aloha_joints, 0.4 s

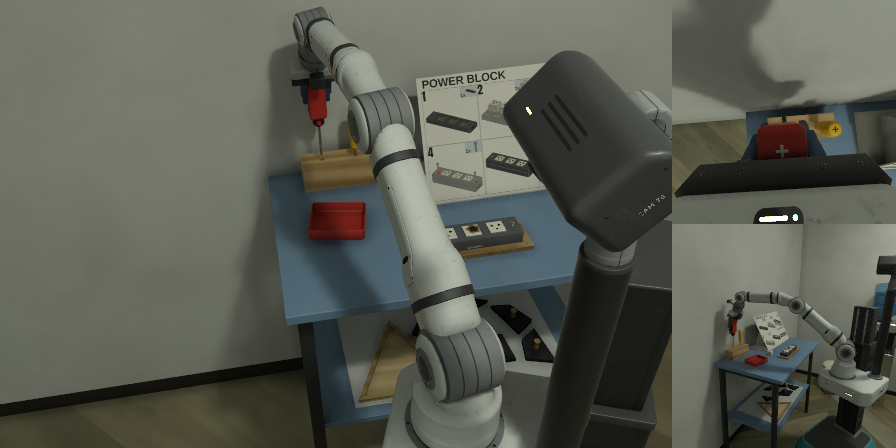R joints 57 46 46 -5 65 11, 469 -656 240, 15 -38 -91, -92 -39 1, 42. Torso joints 395. Base. Camera 37 671 958, 23 -75 -62, -97 -25 -6
[0.992, 0.797, 0.803, -0.086, 1.131, 0.198, 0.38, 0.395, 0.000, 0.000, 0.000]

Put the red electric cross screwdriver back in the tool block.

[0.992, 0.798, 0.972, -0.094, 0.962, 0.216, 0.29, 0.395, 0.000, 0.000, 0.001]
